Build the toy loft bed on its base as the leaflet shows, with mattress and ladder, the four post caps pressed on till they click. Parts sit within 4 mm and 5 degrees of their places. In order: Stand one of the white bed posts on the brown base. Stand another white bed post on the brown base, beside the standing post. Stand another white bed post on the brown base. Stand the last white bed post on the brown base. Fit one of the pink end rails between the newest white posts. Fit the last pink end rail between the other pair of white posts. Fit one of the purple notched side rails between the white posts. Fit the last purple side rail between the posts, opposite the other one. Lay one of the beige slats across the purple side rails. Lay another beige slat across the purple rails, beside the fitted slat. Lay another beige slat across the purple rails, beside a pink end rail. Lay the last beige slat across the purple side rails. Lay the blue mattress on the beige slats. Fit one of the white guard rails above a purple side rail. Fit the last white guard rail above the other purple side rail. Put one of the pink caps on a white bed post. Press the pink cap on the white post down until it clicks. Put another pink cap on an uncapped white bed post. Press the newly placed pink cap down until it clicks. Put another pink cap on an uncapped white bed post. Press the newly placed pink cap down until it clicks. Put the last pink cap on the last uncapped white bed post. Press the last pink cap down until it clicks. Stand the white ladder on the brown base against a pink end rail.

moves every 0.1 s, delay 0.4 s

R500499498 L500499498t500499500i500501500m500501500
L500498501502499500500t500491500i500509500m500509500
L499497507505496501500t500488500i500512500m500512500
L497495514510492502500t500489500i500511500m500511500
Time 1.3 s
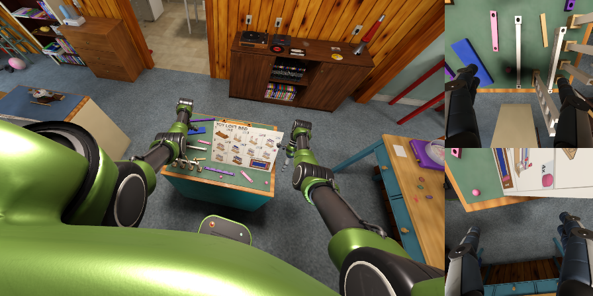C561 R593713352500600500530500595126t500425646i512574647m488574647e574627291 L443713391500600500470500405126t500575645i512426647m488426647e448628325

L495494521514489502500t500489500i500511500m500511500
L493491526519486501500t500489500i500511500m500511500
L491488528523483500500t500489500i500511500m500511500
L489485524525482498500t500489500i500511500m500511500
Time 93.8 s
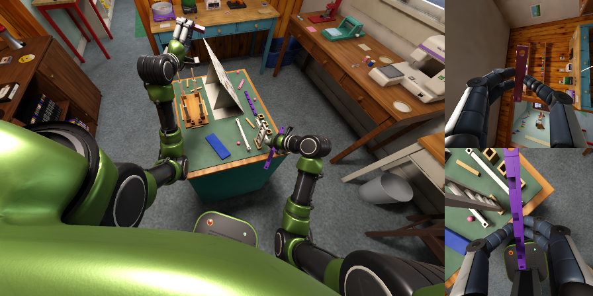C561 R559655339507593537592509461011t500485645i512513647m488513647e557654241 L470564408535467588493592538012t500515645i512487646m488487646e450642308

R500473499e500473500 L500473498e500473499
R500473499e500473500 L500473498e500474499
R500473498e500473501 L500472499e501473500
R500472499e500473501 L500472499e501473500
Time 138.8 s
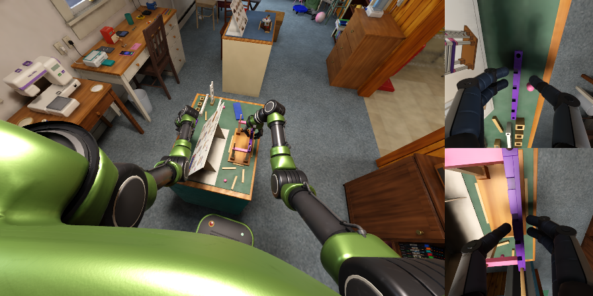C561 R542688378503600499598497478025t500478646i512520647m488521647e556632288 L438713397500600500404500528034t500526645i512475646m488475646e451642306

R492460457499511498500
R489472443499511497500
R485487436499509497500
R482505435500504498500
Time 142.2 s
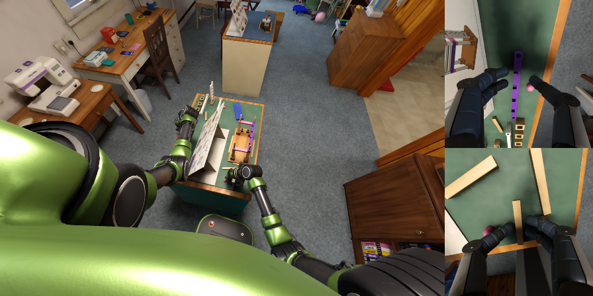C561 R516725320501600500593499464019t500482644i512519646m488517646e554654231 L438713398500600500404500528034t500526645i512475646m488475646e451642307

Rm500504501
Rt500503501i500496501m500496501
Rt500503501
Ri500495500m500495500
Rt500505500i500494500m500494500
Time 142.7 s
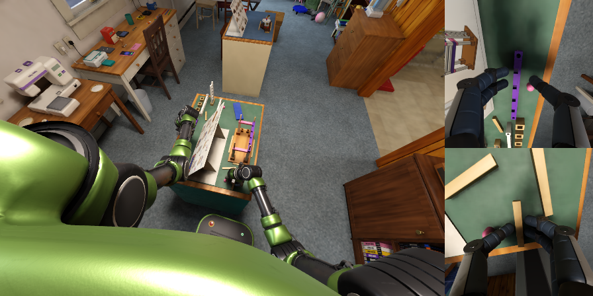C561 R516725320501600500593499464017t500483645i512518646m488517646e554654231 L438713398500600501404500528034t500526645i512475646m488475646e451642307

R501502498t500505500i500494500m500494500
Rt500500499i500497500m500497500
Rt500503498i500497498m500497498
Rt500508496i500495497m500495497
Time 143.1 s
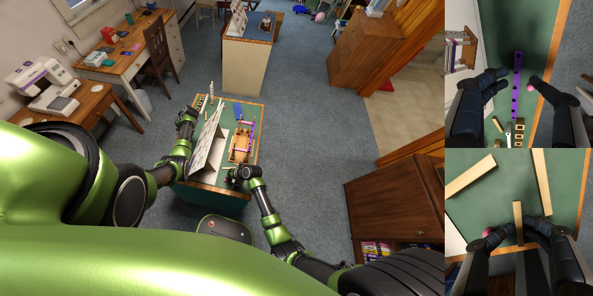C561 R516725320501600500593499464012t500485645i512515647m488514647e554654231 L438713398500600501404500528034t500526645i512475646m488475646e451642307

Rt500511496i500494497m500494497
hold
R500497498m500493498
R501488498500501500500
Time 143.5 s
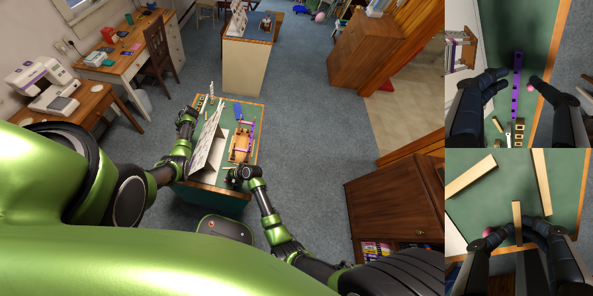C561 R516725320501600500593499464009t500485645i512512647m488511647e554654231 L438713398500600501404500528034t500526645i512475646m488475646e451642308

R501480498
R501476499
R500480498
R500487499
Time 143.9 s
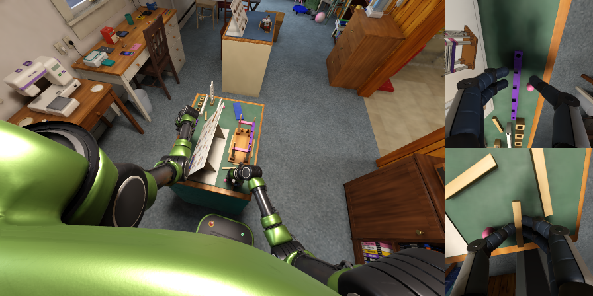C561 R516725320501600500593499464007t500487645i512512646m488511646e554654231 L438713398500600500404500528034t500526645i512475646m488475646e451642307

R500494498499500500500
hold
hold
hold
